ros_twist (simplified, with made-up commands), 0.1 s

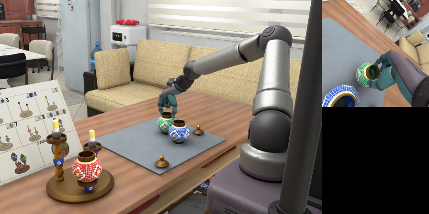R 615 -262 99, 0 0 -100, 100 -5 0, 31, tips 15 15 124, 15 78 126, 6 44 74, -10 41 66, -22 39 59. Base. Camera -220 772 566, 61 -73 -31, -76 -65 2

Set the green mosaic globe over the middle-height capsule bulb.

twist: {linear: {x: 0.000, y: 0.000, z: 0.000}, angular: {x: 0.00, y: 0.00, z: 0.00}}
gripper: {position: 0.026}
thumb: {thumb_x: -0.001, thumb_y: 0.030, thumb_z: 0.000}
index: {index_x: -0.010, index_y: 0.027, index_z: 0.001}
middle: {middle_x: 0.000, middle_y: 0.000, middle_z: 0.000}
ring: {ring_x: 0.000, ring_y: 0.000, ring_z: 0.000}
little: {little_x: 0.000, little_y: 0.000, little_z: 0.000}
cmd_vel: {linear: {x: 0.000, y: 0.000}, angular: {z: 0.00}}
